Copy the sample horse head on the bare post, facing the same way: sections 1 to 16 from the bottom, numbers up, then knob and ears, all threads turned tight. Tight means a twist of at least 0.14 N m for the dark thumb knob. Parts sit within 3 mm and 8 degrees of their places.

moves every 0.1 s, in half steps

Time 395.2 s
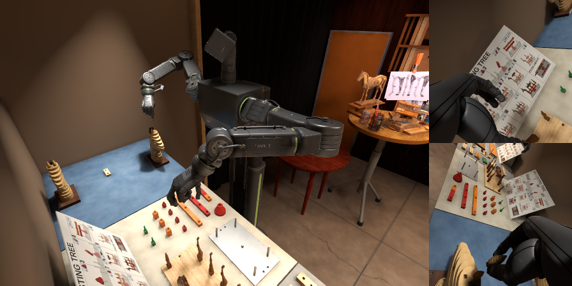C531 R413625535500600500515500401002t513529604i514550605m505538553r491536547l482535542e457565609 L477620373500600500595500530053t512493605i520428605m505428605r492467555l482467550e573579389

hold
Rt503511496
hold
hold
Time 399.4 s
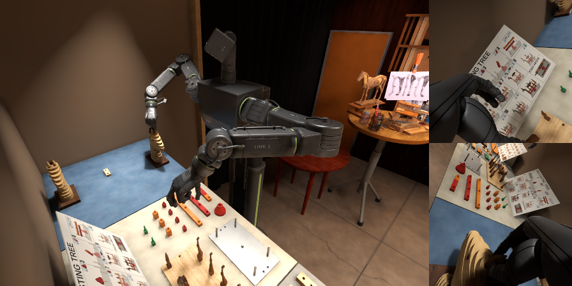C531 R413643535495600494516495401002t514529604i514550605m505538553r491536547l482535542e454570610 L477620372500600500595500530053t512493605i520428605m505428605r492467555l482467550e573579389

hold
R503494501
R503488501
R503488501
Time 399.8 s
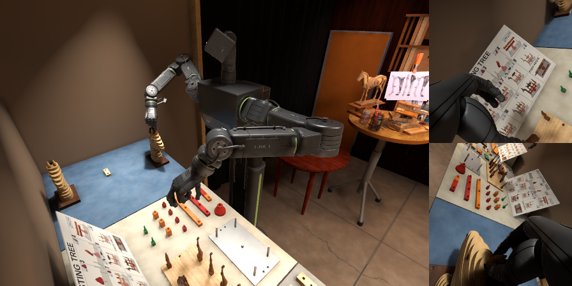C531 R413642535495600494516495401002t514529604i514550605m505538553r491536547l482535542e454570610 L477620372500600500595500530053t512493605i520428605m505428605r492467555l482467550e573579389

R503490503500502500500
hold
R501498502
hold
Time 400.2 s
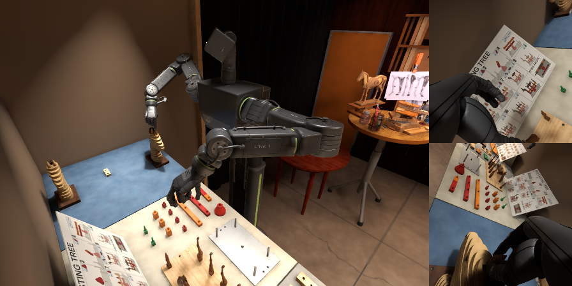C531 R414641535495600494515495401002t514529604i514550605m505538553r491536547l482535542e455569610 L477620372500600500595500530053t512493605i520428605m505428605r492467555l482467550e573579389

hold
hold
R503500501496498502500
R503502503497498503500
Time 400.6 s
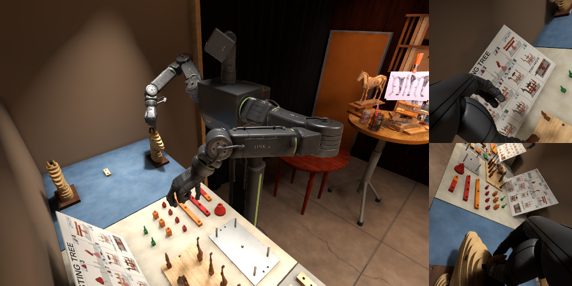C531 R413641535495600494515495401002t514529604i514550605m505538553r491536547l482535542e455569610 L477620372500600500595500530053t512493605i520428605m505428605r492467555l482467550e573579389

R503504501
R501506502
R501506502
R501506502
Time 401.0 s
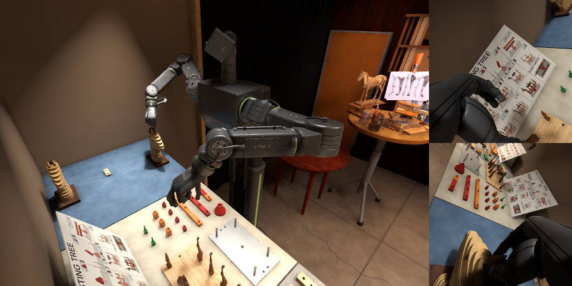C531 R413642535494600493516494401002t514529604i514550605m505538553r491536547l482535542e455570610 L477620372500600500595500530053t512493605i520428605m505428605r492467555l482467550e573579389

R503504501
R503504501
R503504503
R503504501
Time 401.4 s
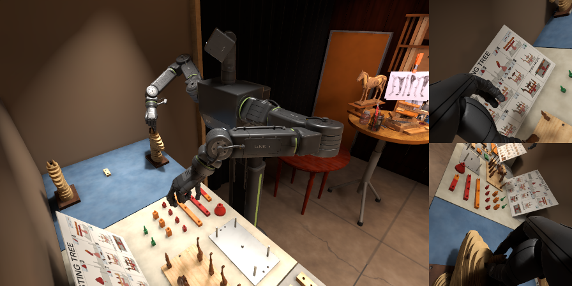C531 R413643535494600493516494402002t514529604i514550605m505538553r491536547l482535542e455570610 L477620372500600500595500530053t512493605i520428605m505428605r492467555l482467550e573579389

R501506502
R501500502
hold
hold
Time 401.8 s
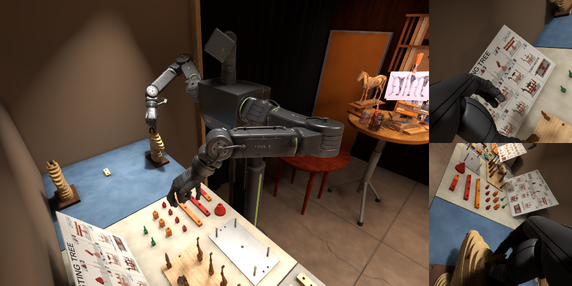C531 R413643535494600493516494401002t513529604i514550605m505538553r491536547l482535542e455570610 L477620372500600500595500530053t512493605i520428605m505428605r492467555l482467550e573579389

hold
hold
hold
R503494501
R502488499i501488496
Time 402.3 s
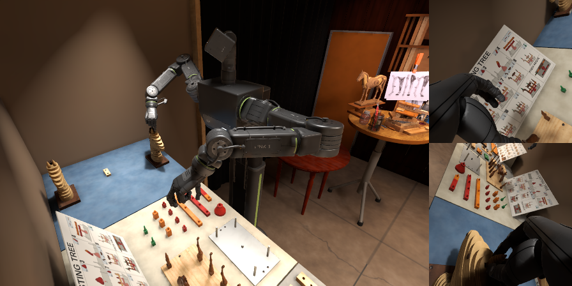C531 R413643535494600493516494401002t513529604i514550605m505538553r491536547l482535542e455570610 L477620372500600500595500530053t512493605i520428605m505428605r492467555l482467550e573579389

R502488499
R503490501498500501500
hold
hold
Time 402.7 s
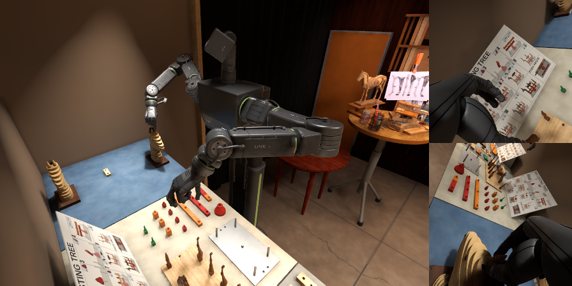C531 R413641535494600492516493402002t513529604i513550605m505538553r491536547l482535542e456570611 L477620372500600500595500530053t512493605i520428605m505428605r492467555l482467550e573579389

hold
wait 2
R503502501
R505504502
R505506502
